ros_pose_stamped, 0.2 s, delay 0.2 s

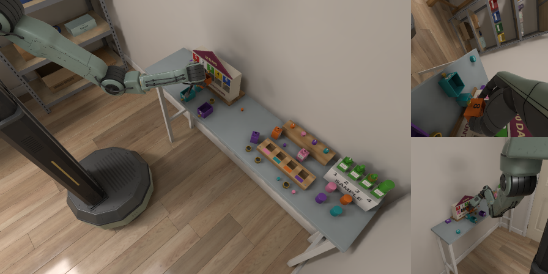R 641 -305 111, 55 -3 -83, 5 100 0, 28, tips 20 24 148, 20 87 150, 8 54 76, -14 51 68. Base. Camera 31 -1012 1008, 37 41 -83, 72 -69 -2
pose: {position: {x: 0.6413, y: -0.3045, z: 0.1113}, orientation: {x: 0.022, y: 0.957, z: -0.009, w: 0.290}}
gripper: {position: 0.0277}
thumb: {thumb_x: 0.0195, thumb_y: 0.0236, thumb_z: 0.1483}
index: {index_x: 0.0201, index_y: 0.0868, index_z: 0.1497}
middle: {middle_x: 0.0079, middle_y: 0.0540, middle_z: 0.0759}
ring: {ring_x: -0.0136, ring_y: 0.0514, ring_z: 0.0676}
base: {forward: 0.0000, left: 0.0000, turn_left: 0.000}

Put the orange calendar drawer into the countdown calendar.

pose: {position: {x: 0.6501, y: -0.3048, z: 0.1101}, orientation: {x: 0.025, y: 0.955, z: -0.006, w: 0.297}}
gripper: {position: 0.0128}
thumb: {thumb_x: 0.0205, thumb_y: 0.0385, thumb_z: 0.1454}
index: {index_x: 0.0220, index_y: 0.0721, index_z: 0.1467}
middle: {middle_x: 0.0080, middle_y: 0.0540, middle_z: 0.0758}
ring: {ring_x: -0.0136, ring_y: 0.0515, ring_z: 0.0675}
